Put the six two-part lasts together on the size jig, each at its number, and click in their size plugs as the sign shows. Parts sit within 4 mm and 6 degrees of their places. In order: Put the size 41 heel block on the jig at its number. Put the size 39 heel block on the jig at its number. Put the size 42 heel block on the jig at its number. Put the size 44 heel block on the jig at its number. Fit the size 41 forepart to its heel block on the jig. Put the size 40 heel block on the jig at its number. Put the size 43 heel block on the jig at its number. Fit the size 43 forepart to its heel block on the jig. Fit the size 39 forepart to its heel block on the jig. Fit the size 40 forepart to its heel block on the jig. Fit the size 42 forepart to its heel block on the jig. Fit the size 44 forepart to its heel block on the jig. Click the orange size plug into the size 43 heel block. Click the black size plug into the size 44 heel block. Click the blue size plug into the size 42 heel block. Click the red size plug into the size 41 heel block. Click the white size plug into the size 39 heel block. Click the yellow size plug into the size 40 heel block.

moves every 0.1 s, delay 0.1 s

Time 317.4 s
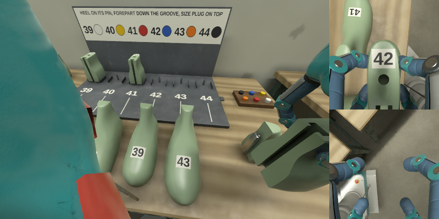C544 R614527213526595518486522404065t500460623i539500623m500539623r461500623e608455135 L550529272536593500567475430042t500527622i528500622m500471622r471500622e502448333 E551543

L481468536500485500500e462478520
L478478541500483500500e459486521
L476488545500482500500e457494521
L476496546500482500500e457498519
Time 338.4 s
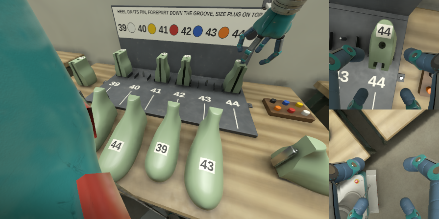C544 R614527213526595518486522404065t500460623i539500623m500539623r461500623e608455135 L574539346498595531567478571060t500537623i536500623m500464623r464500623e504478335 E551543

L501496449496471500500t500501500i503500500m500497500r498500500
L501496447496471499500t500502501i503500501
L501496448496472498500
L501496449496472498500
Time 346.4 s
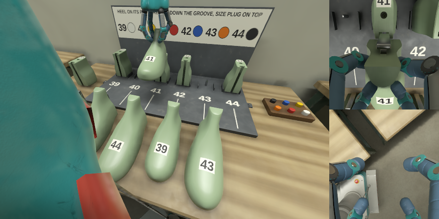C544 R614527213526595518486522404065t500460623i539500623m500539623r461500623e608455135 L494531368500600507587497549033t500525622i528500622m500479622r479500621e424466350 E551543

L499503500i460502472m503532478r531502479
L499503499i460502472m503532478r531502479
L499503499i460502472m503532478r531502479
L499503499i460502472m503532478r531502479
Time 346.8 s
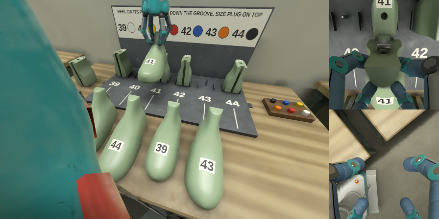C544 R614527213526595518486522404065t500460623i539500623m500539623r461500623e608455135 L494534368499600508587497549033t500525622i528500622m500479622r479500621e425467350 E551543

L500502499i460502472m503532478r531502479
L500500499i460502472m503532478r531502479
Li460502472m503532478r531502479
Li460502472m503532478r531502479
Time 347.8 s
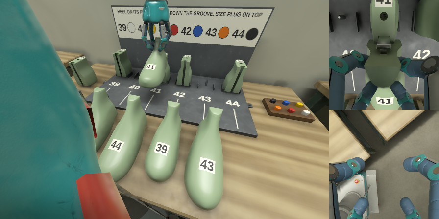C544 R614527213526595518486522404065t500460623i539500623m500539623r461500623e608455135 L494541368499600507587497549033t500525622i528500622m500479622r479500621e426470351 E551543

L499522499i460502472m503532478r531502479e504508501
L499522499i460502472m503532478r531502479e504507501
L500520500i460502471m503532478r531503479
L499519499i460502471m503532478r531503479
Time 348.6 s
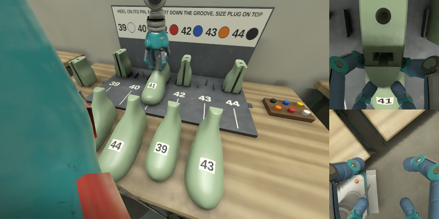C544 R614527213526595518486522404065t500460623i539500623m500539623r461500623e608455135 L494557368499600507587497549033t500525622i528500622m500478622r479500621e428477351 E551543

Li460502472m504531479r531503480
Li460502472m504531479r531503480
L499500500t500478489i467502481m502525485r524502486
Lt500492497i487501495m501509496r509501496
L499500500500500500500t500501500i501500500m500499500r499500500
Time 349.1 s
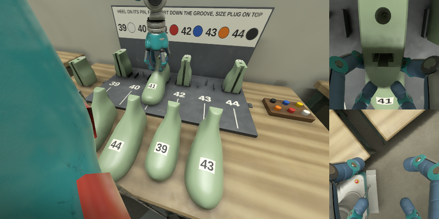C544 R614527213526595518486522404065t500460623i539500623m500539623r461500623e608455135 L494557369499600507587497549034t500526622i528500622m500478622r479500621e428477352 E551543

Lt500502500i502500500m500498500r498500500
Lt500503500i502500500m500496500r496500500
Lt500503500i503500500m500495500r495500500
Lt500510500i509500500m500487501r487500501
Lt500511500i511500500m500488501r488500501
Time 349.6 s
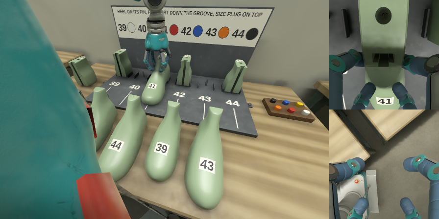C544 R614527213526595518486522404065t500460623i539500623m500539623r461500623e608455135 L494557369499600507587497549046t500532622i533500622m500473622r473500622e428477352 E551543

Lt500508501i506500501m500490501r490500502
L500498499t500502501i501500501r494500501
L500496499
L500487499t500498500i498500500
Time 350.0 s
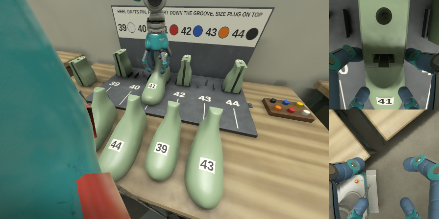C544 R614527213526595518486522404065t500460623i539500623m500539623r461500623e608455135 L494557368499600507587497549062t500539623i539500623m500463623r463500623e428477352 E551543

L498475500t500499500
L493462498501500499500
L485457495t500503500i503500500m500496500r496500500
L471464492502499499500
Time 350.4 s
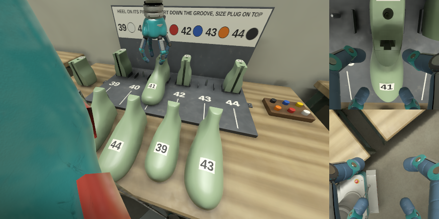C544 R614527213526595518486522404065t500460623i539500623m500539623r461500623e608455135 L489540367500600509587496549064t500539623i539500623m500461623r461500623e423468350 E551543

L457477490504499499500
L449488491504499499500
L447495493504499498500
L447497496504499498500
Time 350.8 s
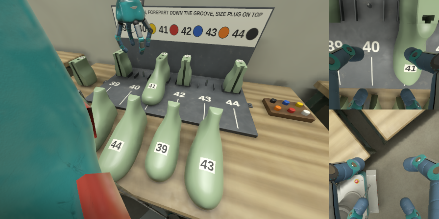C544 R614527213526595518486522404065t500460623i539500623m500539623r461500623e608455135 L470536364502599515586491550068t500541623i541500623m500459623r459500623e407452338 E551543

L448497499504499499500
L447497503504499499500
L447497506505499498500e487471467
L448498510505499498500
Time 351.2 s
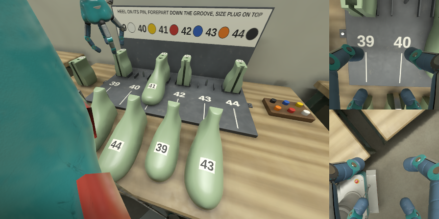C544 R614527213526595518486522404065t500460623i539500623m500539623r461500623e608455135 L447535365504598521585485551068t500541623i541500623m500459623r459500623e399436322 E551543

L449498513505499499500
L449497517505499499500
L451497520505499499500
L451498523505499499500
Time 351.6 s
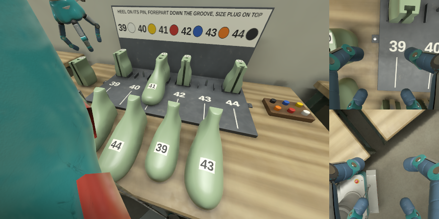C544 R614527213526595518486522404065t500460623i539500623m500539623r461500623e608455135 L425534372506596529584480551068t500541623i541500623m500459623r459500623e397430314 E551543

L454502524505499499500
L461514524504499499500
L468525521503499499500
L481528513502500500500
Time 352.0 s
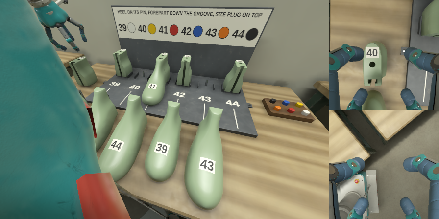C544 R614527213526595518486522404065t500460623i539500623m500539623r461500623e608455135 L408540382507594534582475551068t500541623i541500623m500459623r459500623e394436317 E551543

L492525505
L498514500
hold
hold
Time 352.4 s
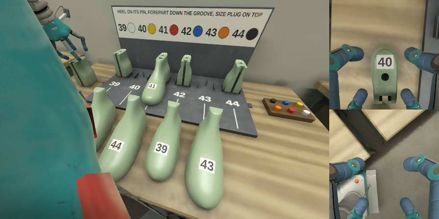C544 R614527213526595518486522404065t500460623i539500623m500539623r461500623e608455135 L406548383507594535583475550068t500541623i541500623m500459623r459500623e395440321 E551543

hold
L500504495
L500510491500499500500t500496500i496500500m500504500r504500500
L499516492t500488500i488500500m500512500r512500500
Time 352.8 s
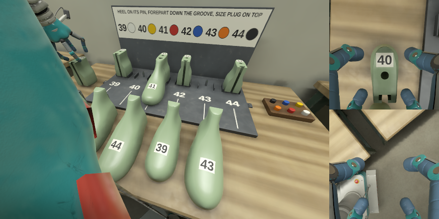C544 R614527213526595518486522404065t500460623i539500623m500539623r461500623e608455135 L406550381507594535583475551067t500540623i540500623m500460623r460500623e396440322 E551543

L499519497t500488500i488500500r512500500
L500517499t500488500i488500500m500512500r512500500
L500512500t500492500i491500500m500506500r509500500
L500507499t500489496i484500494m500517494r515500494
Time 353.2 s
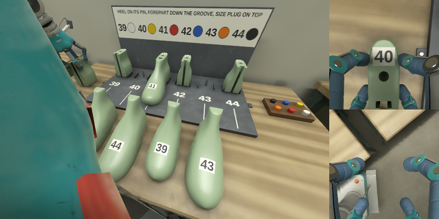C544 R614527213526595518486523404065t500460623i539500623m500539623r461500623e608455135 L405557381507593535583475551047t500529624i531500624m500469624r471500624e398444327 E551543

Lt500478489i468500483m500532484r530500484
Lt500470482i458500472m500542473r539500474
Lt500471483i460500473m500540474
Lt500472484i460500474m500540475r537500476
hold
Li461500475
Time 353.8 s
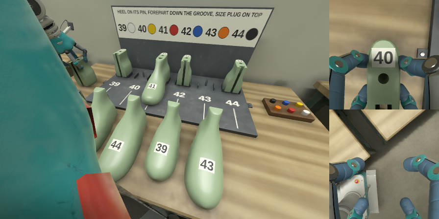C544 R614527213526595518486522404065t500460623i539500623m500539623r461500623e608455135 L405557381506593535583475551043t500527622i529500623m500471622r472500622e399444328 E551543

hold
L499500499
L500489500500500500500
L502475501
L507460506
L512452509
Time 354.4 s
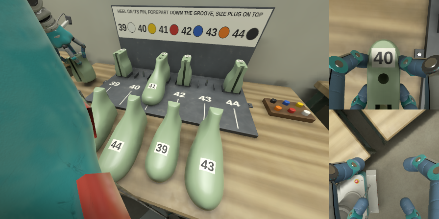C544 R614527213526595518486522404065t500460623i539500623m500539623r461500623e608455135 L407548382506593535583475551043t500527622i529500623m500471622r472500622e397439322 E551543

L519452514501501500500
L525457518e497493490
L532462520500501500500
L535466520
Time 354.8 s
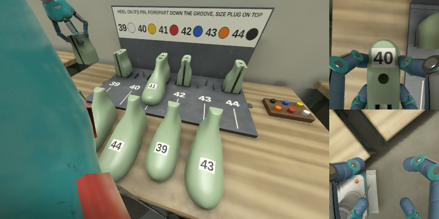C544 R614527213526595518486522404065t500460623i539500623m500539623r461500623e608455135 L418530389506593535583475550043t500527622i529500623m500471622r472500622e396435317 E551543

L539471518500501499500
L543474515500502499500
L545477511
L548480507501501500500
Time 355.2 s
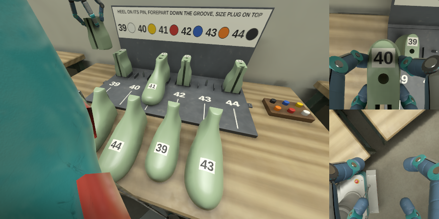C544 R614527213526595518486522404065t500460623i539500623m500539623r461500623e608455135 L436519396507593535584475548043t500527622i529500623m500471622r472500622e398437322 E551543

L550486501501502500500
L550492496
L548501492500501499500
L546512489500502499500
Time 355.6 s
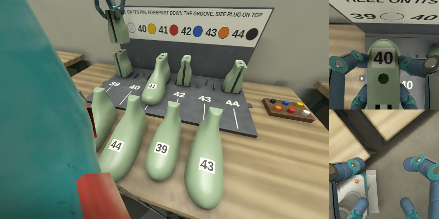C544 R614527213526595518486522404065t500460623i539500623m500539623r461500623e608455135 L461518395508593535585475546043t500527622i529500623m500471622r472500622e403444331 E551543

L539525488i461499474m501540475
L529535488i461499474m501540475
L519542490m501540475r537499477
L511544493i461499475m501540475r537499477
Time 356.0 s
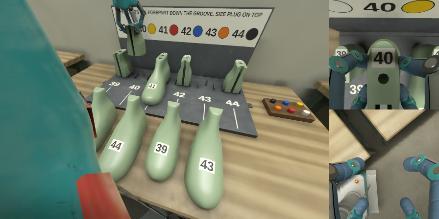C544 R614527213526595518486522404065t500460623i539500623m500539623r461500623e608455135 L472532391509593535585475546043t500527622i529500623m500471622r472500622e409455340 E551543

L505537496i461499475m501540475r537499477
L501526498i461499475m502540475r537499477
L500512499i461499475m502540475r537499477
Li461499475m502540475r537499477
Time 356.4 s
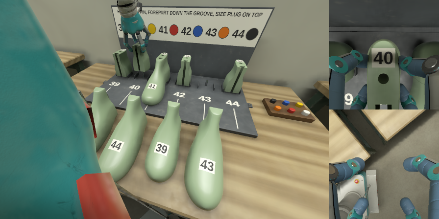C544 R614527213526595518486522404065t500460623i539500623m500539623r461500623e608455135 L473545391509593535585475546043t500527622i529500623m500471622r472500622e411462343 E551543

Li461499475m502540475r537499477
Li461499475m502540475r537499477
L499498499i461499475m502540475r537499477
L499500499500501501500i461499474m502540475r537499477
L499502500i461499474m502540475r537499477
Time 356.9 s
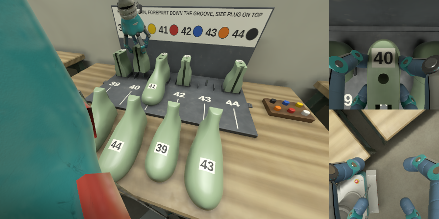C544 R614527213526595518486522404065t500460623i539500623m500539623r461500623e608455135 L473545391508593535586475545043t500527622i529500623m500471622r472500622e411462343 E551543

L499502500i461499475m502540475r537499477
L499502499i461499475m502540475r537499477
L500503499i461499474m502540475r537499477
L500503499i461499474m502540475r537499477
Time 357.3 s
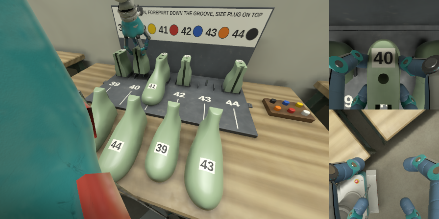C544 R614527213526595518486522404065t500460623i539500623m500539623r461500623e608455135 L473548391508593535586476545043t500527622i529500623m500471622r472500622e412464344 E551543

L500503499i461499474m502540475r537499477
L499503500i461499474m502540475r537499477
L499502500i461499474m502540475r537499477
L500502499i461499474m502540475r537499477
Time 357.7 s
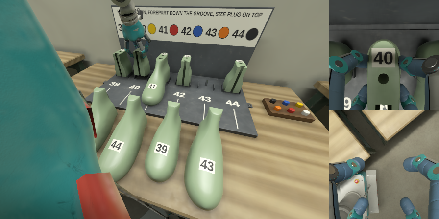C544 R614527213526595518486522404065t500460623i539500623m500539623r461500623e608455135 L473550391508593535586476545043t500527622i529500623m500471622r472500622e412465344 E551543

L500503499i461499474m502540475r537498477
L499503499i461499474m502540475r537498477
L499502499i461498474m502540475r537498477
L500502499i461498474m502540475r537498477
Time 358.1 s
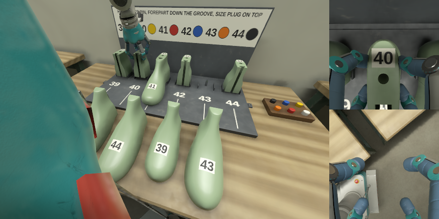C544 R614527213526595518486522404065t500460623i539500623m500539623r461500623e608455135 L473552391508593535586476545043t500527622i529500623m500471622r472500622e412466344 E551543

L500503499i461498474m502540475r537498477
L500503499i461498474m503540475r537498477
Li461498474m503540475r537498477
Li461498474m503539475r537498477
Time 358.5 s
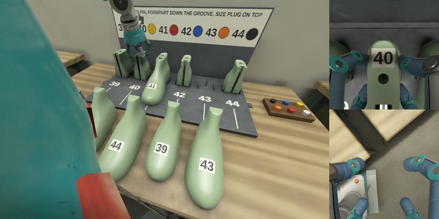C544 R614527213526595518486522404065t500460623i539500623m500539623r461500623e608455135 L473554391508593535586476545043t500527622i529500623m500471622r472500622e413467345 E551543

Li461498474m503539475r537498477
L499498500i461498474m503540475r537498477
L499499500t500479490i468499483m502532484r530498485
Lt500492497i488499496m501512496r511499496
Lt500501500i501500500m500499500r499500500
Lt500502500i502500500m500498500r498500500
Lt500503500i502500500m500497500r497500500
Lt500503500i503500500m500497500r497500500
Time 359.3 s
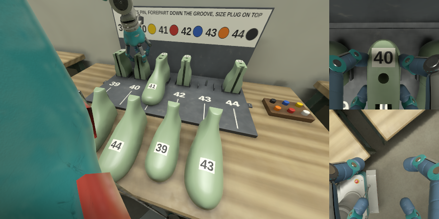C544 R614527213526595518486522404065t500460623i539500623m500539623r461500623e608455135 L473554391508593535586476545050t500531623i532500623m500467623r469500623e413467345 E551543

L499499499499500500500t500509500i509500500m500491500r491500500
Lt500510500i509500500m500491500r490500500
L500499500t500507500i506500500m500495500r493500500
Lt500502500
L500497500
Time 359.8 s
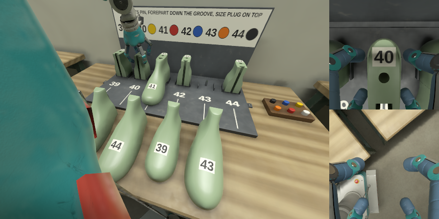C544 R614527213526595518486522404065t500460623i539500623m500539623r461500623e608455135 L473554391508594534586476545067t500540623i540500623m500460623r460500623e413467345 E551543

L500487500
L499474499
L494461497
L488456493500499500500t500501500i501500500m500499500
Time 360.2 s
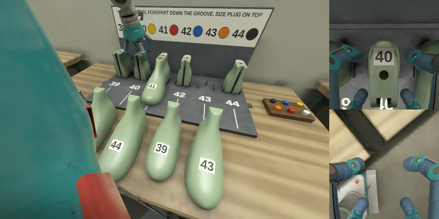C544 R614527213526595518486522404065t500460623i539500623m500539623r461500623e608455135 L472544390508594534586476545066t500540623i540500623m500460623r460500623e410461343 E551543

L475462487500498500500
L464472482500497500500
L456481478500496500500i501500500e481460467
L454488477499495499500
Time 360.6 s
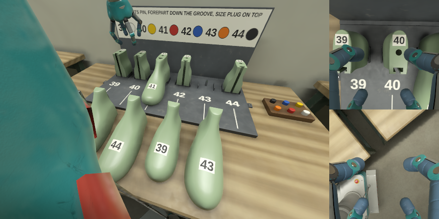C544 R614527213526595518486522404065t500460623i539500623m500539623r461500623e608455135 L458531383507593535584476549067t500540623i540500623m500459623r460500623e403444331 E551543

L453491477499495499500
L454495477499496500500
L459507479500496500500
L466521482500497500500
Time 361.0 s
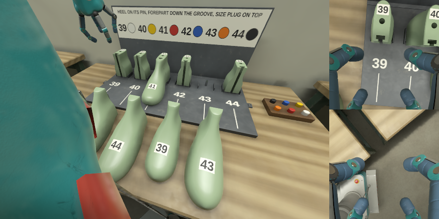C544 R614527213526595518486522404065t500460623i539500623m500539623r461500623e608455135 L440529374505593535581475554067t500540623i541500623m500459623r460500623e399431317 E551543

L480526489499498500500
L492524496
L498515499
hold
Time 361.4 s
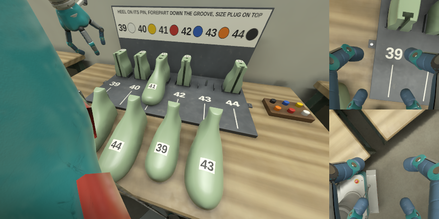C544 R614527213526595518486522404065t500460623i539500623m500539623r461500623e608455135 L433541370505594535579475556068t500540623i541500623m500459623r460500623e399434320 E551543

hold
hold
B500500501
B500500510
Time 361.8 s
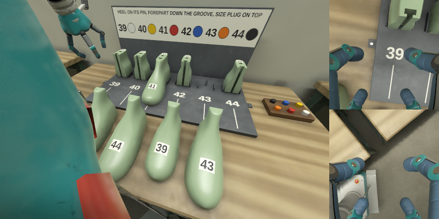C544 R614527213526595518486522404065t500460623i539500623m500539623r461500623e608455135 L433541370505594535579475556068t500540623i541500623m500459623r460500623e399434320 E551543

B500500526
R499499500 L498499499 B500500544
R499499501 B500501556
L499499500 B500502562
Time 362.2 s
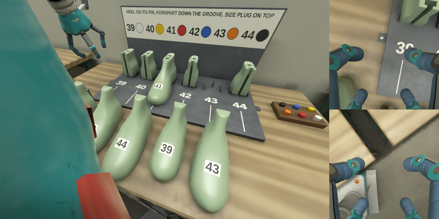C544 R614527214526595518486523404065t500460623i539500623m500539623r461500623e610455138 L433541370504594535579475556068t500540623i541500623m500459623r460500623e397434318 E551543

B500504561
R500498500 B500505553
B500506537
R500499500 B500507518
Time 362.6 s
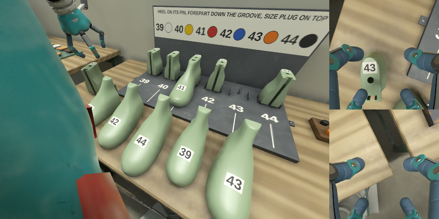C544 R614527214526595518486522404065t500460623i539500623m500539623r461500623e609455137 L433541370505594535579475556068t500540623i541500623m500459623r460500623e398434319 E551543

L501499500
R500499498 L502499500
hold
hold
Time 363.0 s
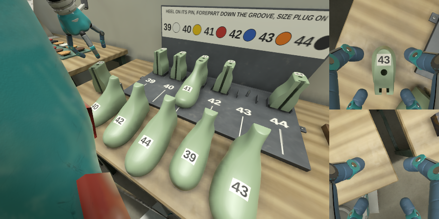C544 R614527213526595518486522404065t500460623i539500623m500539623r461500623e608455135 L433541370505594535579475556068t500540623i541500623m500459623r460500623e399434320 E551543

hold
hold
hold
L498505496 B500500500
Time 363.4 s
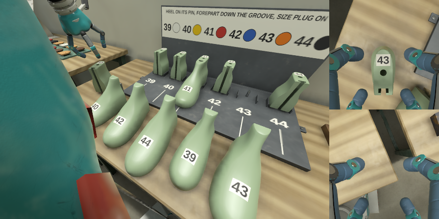C544 R614527213526595518486522404065t500460623i539500623m500539623r461500623e608455135 L433541370505594535579475556068t500540623i541500623m500459623r460500623e399434320 E551543

L498512493501500500500
L499519494
L498523494t500496500i496500500m500504500r504500500
L498524496501499501500t500488500i488500500m500512500r511500500
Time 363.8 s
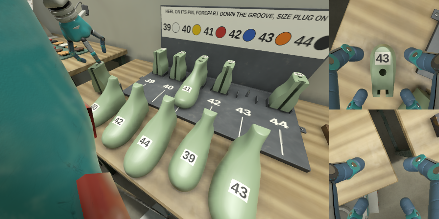C544 R614527213526595518486522404065t500460623i539500623m500539623r461500623e608455135 L432547368504593536579475556067t500540623i541500623m500459623r460500623e398439323 E551543

L500524498r511500500
L500519500500500500500t500489500i488500500m500511500r511500500
L499513500t500490500i489500500m500508500r511500500
L499507499t500494498i492500498m500508498r507500498
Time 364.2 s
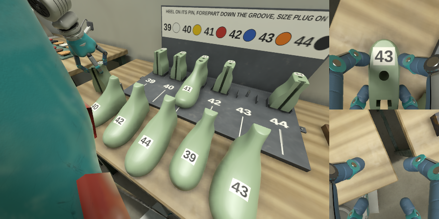C544 R614527213526595518486522404065t500460623i539500623m500539623r461500623e608455135 L432557367504593536579475556047t500530623i530500623m500469623r470500623e399445329 E551543

Lt500483492i475500488m500525489r523500489
Lt500473484i461500475m500538477r536500477
Lt500471483i460500473m500540475r539500475
Lt500472484i461500474r538500476
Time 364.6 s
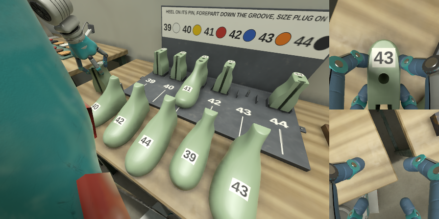C544 R614527213526595518486522404065t500460623i539500623m500539623r461500623e608455135 L433557368504593536579475556043t500527622i529500622m500471622r472500622e400445329 E551543

Li461500475
Lt500473485
hold
L499500499
L500488499
L502473499
